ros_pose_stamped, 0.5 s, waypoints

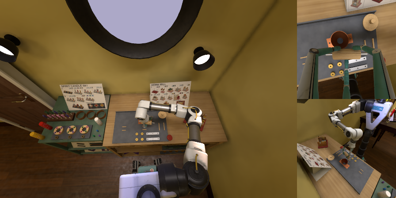R 476 -26 132, 20 -14 -97, -68 -73 -4, 47, tips 0 -29 199, 26 15 200, -27 16 202. Base. Camera 47 -10 1183, 54 -4 -84, -8 -100 0
pose: {position: {x: 0.4762, y: -0.0261, z: 0.1320}, orientation: {x: 0.924, y: -0.363, z: 0.119, w: 0.027}}
gripper: {position: 0.0475}
thumb: {thumb_x: 0.0000, thumb_y: -0.0294, thumb_z: 0.1992}
index: {index_x: 0.0263, index_y: 0.0147, index_z: 0.1998}
middle: {middle_x: -0.0267, middle_y: 0.0156, middle_z: 0.2021}
base: {forward: 0.0000, left: 0.0000, turn_left: 0.000}

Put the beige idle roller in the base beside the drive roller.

pose: {position: {x: 0.4757, y: -0.2501, z: 0.1569}, orientation: {x: 0.866, y: -0.437, z: 0.238, w: 0.039}}
gripper: {position: 0.0327}
thumb: {thumb_x: 0.0000, thumb_y: -0.0243, thumb_z: 0.1981}
index: {index_x: 0.0174, index_y: 0.0147, index_z: 0.1982}
middle: {middle_x: -0.0111, middle_y: 0.0058, middle_z: 0.1985}
base: {forward: -0.0001, left: 0.0001, turn_left: 0.000}
